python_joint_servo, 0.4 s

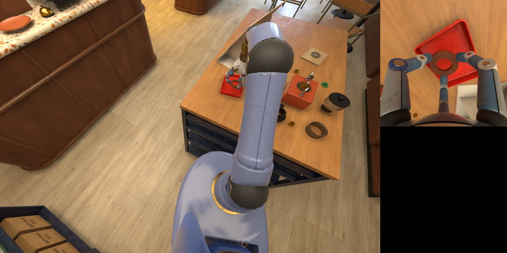R joints -7 41 -14 76 11 65 -29, 612 -12 59, 0 1 -100, 94 35 0, 52, tips 0 -34 146, 30 18 146, -29 17 146. Torso joints 462. Base. Head 8 62. Camera 4 160 627, 47 6 -88, 14 -99 0
arm.servo_j([-0.127, 0.707, -0.251, 1.320, 0.189, 1.135, -0.499])
arm.gripper.move(0.052)
arm.move_thumb(0.000, -0.034, 0.146)
arm.move_index(0.030, 0.018, 0.146)
arm.move_middle(-0.029, 0.017, 0.146)
torso.move(0.462)
base.move(0.000, 0.000, 0.000)
head.move(0.138, 1.081)

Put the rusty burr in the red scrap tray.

arm.servo_j([-0.128, 0.717, -0.249, 1.328, 0.191, 1.119, -0.495])
arm.gripper.move(0.037)
arm.move_thumb(0.000, -0.019, 0.141)
arm.move_index(0.009, 0.007, 0.138)
arm.move_middle(-0.009, 0.007, 0.138)
head.move(0.135, 1.080)
